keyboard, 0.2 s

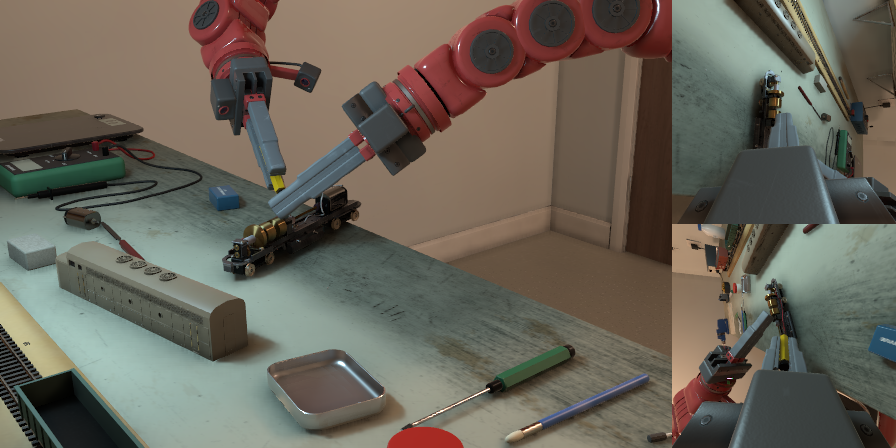R -70 230 850, 27 53 -81, -18 85 50, 10. L -56 239 767, -82 56 -12, -58 -78 23, 0. Camera 1140, -1 32 95, 100 3 0

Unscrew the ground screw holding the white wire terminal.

R> x9
